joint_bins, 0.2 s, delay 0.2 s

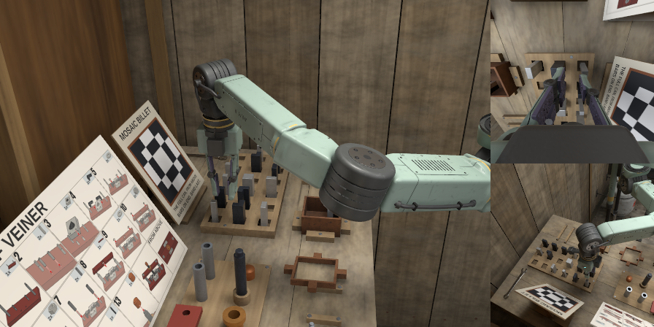R joints -41 104 80 85 76 102 45, 778 -25 104, -1 0 -100, 100 -1 -1, 24. Torso joints 559. Base. Camera 541 889 675, 18 -86 -48, -98 -18 -4

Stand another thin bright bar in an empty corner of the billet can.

129 127 129 126 129 127 129 52 128 128 128 128
